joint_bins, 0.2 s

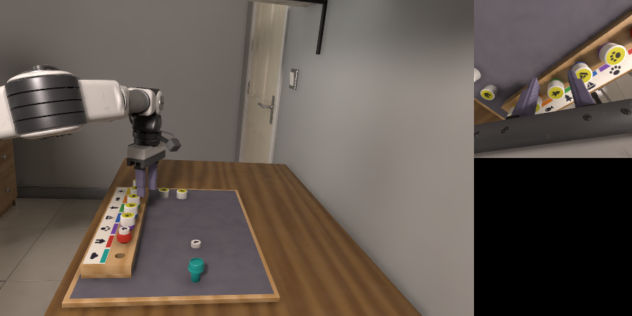R joints 59 106 -88 122 -76 83 -78, 646 22 105, 1 -1 -100, -64 -77 0, 45. Torso joints 603. Base. Camera 478 -851 459, 41 87 -28, 91 -41 9

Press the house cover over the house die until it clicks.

99 127 121 110 126 127 138 104 128 128 128 128
